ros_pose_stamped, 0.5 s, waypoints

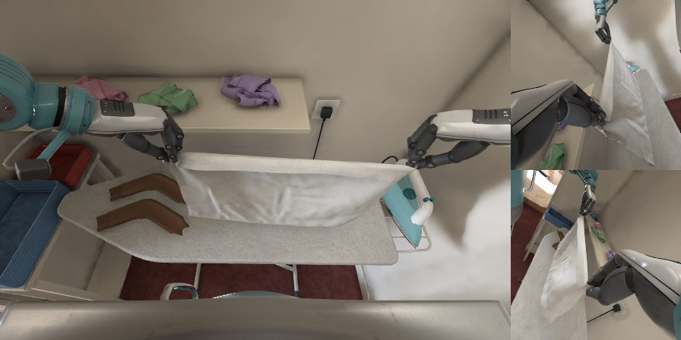R 341 -287 1263, 10 18 -98, 49 85 20, 0, tips 15 38 123, 21 49 125, 6 40 121. L 355 157 1263, 9 -18 -98, -43 88 -20, 0, tips 14 -41 126, 22 -49 125, 5 -52 125. Base. Head 0 54. Camera 90 0 1587, 58 0 -81, 0 -100 0
right_pose: {position: {x: 0.3412, y: -0.2873, z: 1.2628}, orientation: {x: 0.257, y: 0.961, z: 0.098, w: 0.026}}
right_gripper: {position: 0.0000}
right_thumb: {thumb_x: 0.0152, thumb_y: 0.0383, thumb_z: 0.1234}
right_index: {index_x: 0.0213, index_y: 0.0487, index_z: 0.1251}
right_middle: {middle_x: 0.0056, middle_y: 0.0402, middle_z: 0.1208}
left_pose: {position: {x: 0.3551, y: 0.1570, z: 1.2626}, orientation: {x: -0.223, y: 0.970, z: -0.096, w: 0.024}}
left_gripper: {position: 0.0000}
left_thumb: {thumb_x: 0.0135, thumb_y: -0.0415, thumb_z: 0.1255}
left_index: {index_x: 0.0221, index_y: -0.0492, index_z: 0.1254}
left_middle: {middle_x: 0.0048, middle_y: -0.0525, middle_z: 0.1255}
base: {forward: 0.0000, left: 0.0000, turn_left: 0.000}
head: {pan: -0.001, tilt: 0.950}

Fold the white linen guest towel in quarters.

right_pose: {position: {x: 0.3411, y: -0.2875, z: 1.2628}, orientation: {x: 0.257, y: 0.961, z: 0.098, w: 0.026}}
right_thumb: {thumb_x: 0.0190, thumb_y: 0.0654, thumb_z: 0.1098}
right_index: {index_x: 0.0184, index_y: 0.0268, index_z: 0.1135}
right_middle: {middle_x: 0.0047, middle_y: 0.0382, middle_z: 0.1191}
left_pose: {position: {x: 0.3551, y: 0.1572, z: 1.2627}, orientation: {x: -0.223, y: 0.970, z: -0.096, w: 0.024}}
left_thumb: {thumb_x: 0.0187, thumb_y: -0.0772, thumb_z: 0.1082}
left_index: {index_x: 0.0178, index_y: -0.0264, index_z: 0.1132}
left_middle: {middle_x: 0.0047, middle_y: -0.0415, middle_z: 0.1196}
base: {forward: 0.0000, left: 0.0002, turn_left: 0.000}
